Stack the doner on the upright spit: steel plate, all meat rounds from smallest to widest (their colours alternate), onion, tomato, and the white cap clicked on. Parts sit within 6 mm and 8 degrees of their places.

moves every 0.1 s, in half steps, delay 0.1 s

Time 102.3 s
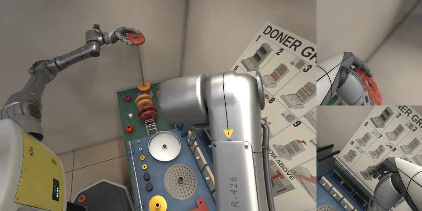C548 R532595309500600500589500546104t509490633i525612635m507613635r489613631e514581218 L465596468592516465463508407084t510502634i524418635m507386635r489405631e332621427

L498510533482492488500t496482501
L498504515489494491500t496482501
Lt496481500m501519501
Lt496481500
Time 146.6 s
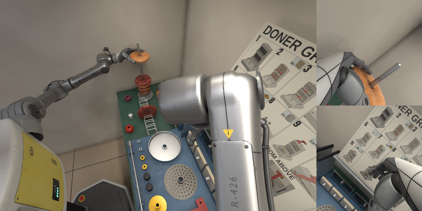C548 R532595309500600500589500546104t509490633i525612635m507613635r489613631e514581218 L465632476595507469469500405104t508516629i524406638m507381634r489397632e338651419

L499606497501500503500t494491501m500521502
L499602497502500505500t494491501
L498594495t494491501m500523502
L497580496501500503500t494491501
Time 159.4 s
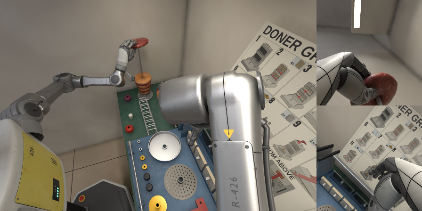C548 R532595309500600500589500546104t509490633i525612635m507613635r489613631e514581218 L463608465545497589499600504013t516464633i522435635m507437634r488439631e353641427

L498584499t499463483
L498592499t498463483i498523490e505540482
L499596497t498463482e508538482
L499596497t498463483e511540481
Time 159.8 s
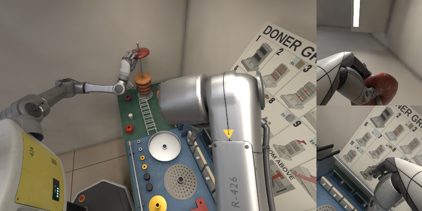C548 R532594309500600500589500546104t509490633i525612635m507613635r489613631e514581218 L463627465545496589499600504013t516464633i522435635m507436635r488439631e353649424

L499598497t498463482i500524489e512542479
L498594499t498463483
L498586499t498463483i501525489
L496576498t497463483i502526488
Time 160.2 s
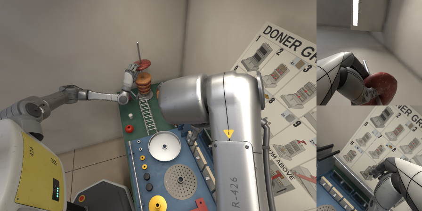C548 R532595309500600500589500546104t509490633i525612635m507613635r489613631e514581218 L463648465545496589500600505012t516464633i519435635m506437634r488440631e355657419

L498562499t497463483i501525489
L499544497t498472489i496513494m499507497r500505498
L500520496t499490497i498503499m500502499r500503499
L499500497499500502500t500499499i504499500m500499500r500498501
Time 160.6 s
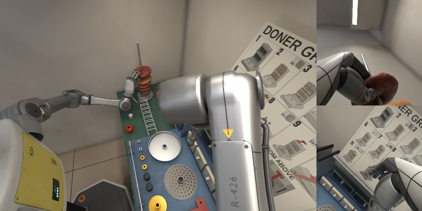C548 R532595309500600500589500546104t509490633i525612635m507613635r489613631e514581218 L463661465545496589499600504013t516466634i523436635m506437634r488439631e357664416

L497492494t500500499i500499500m500499500r500499500
L495492493t500499500i500498500m500499500r500499500
L497496494t500498500m500498500r500499499
Lt500499499i500496500m500496500r500497500
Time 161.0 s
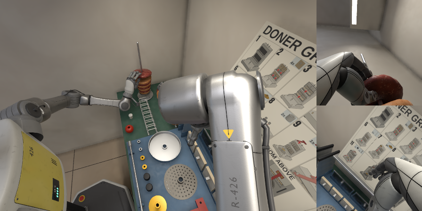C548 R532594309500600500589500546104t509490633i525612635m507613635r489613631e514581218 L462661464545497589499600504020t515471634i525434635m507435635r488437631e356664415

Lt500502499i500493500m500492500r500491500
Lt500502499r500490500
Lm500495501
L494498490
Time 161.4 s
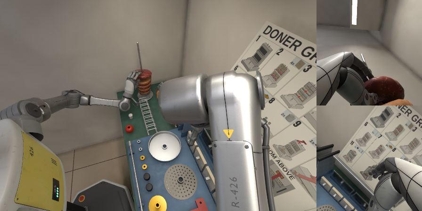C548 R532595309500600500589500546104t509490633i525612635m507613635r489613631e514581218 L462661464545497589499600504031t514475634i525427635m507428635r488428631e356664415

L488504475t501497500
L483510465t501496500
L482512463t501496500
L479508456e488508493
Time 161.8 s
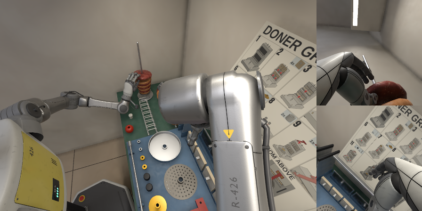C548 R532595309500600500589500546104t509490633i525612635m507613635r489613631e514581218 L460663459545497589499600504032t514475634i525427635m507427636r488426631e354665414

L474502444t501496500
L485492439494500494500m500501500
L512480441480502487500t500500501m500500499
L533474445471502482500t500501500
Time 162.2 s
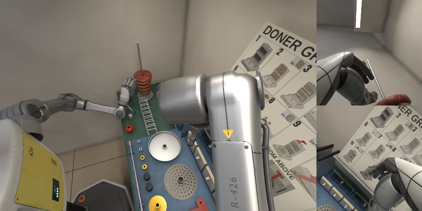C548 R532594309500600500589500546104t509490633i525612635m507613635r489613631e514581219 L457663448545500589501600500027t515471634i525427635m507427636r488426631e350667412

L544472453469502481500
L547476457469502478500m500500501e561536472
L547480457469502478500m500500501
L546484454468502480500
